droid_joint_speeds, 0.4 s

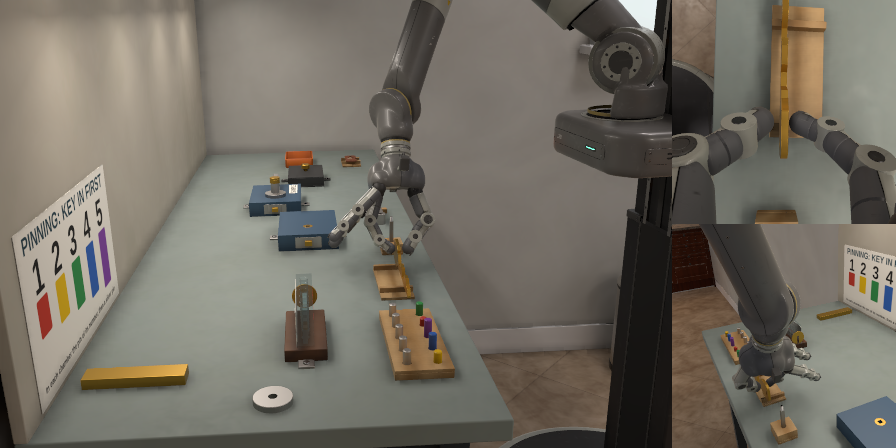R joints 39 43 24 122 23 30 -50, 500 1 58, 9 48 -87, 99 -12 4, 13, tips 0 -21 174, 30 124 158, 0 15 175, -30 122 159. Torso joints 865. Base. Camera 791 1256 504, -13 -95 -30, -99 14 -3

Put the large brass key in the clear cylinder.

[0.00, 0.00, 0.00, 0.00, 0.00, 0.00, 0.00, 1.00, 0.000, 0.017, -0.004, 0.000, -0.005, 0.004, 0.000, -0.027, -0.010, 0.000, -0.005, 0.005, 0.000, 0.000, 0.000, 0.000]
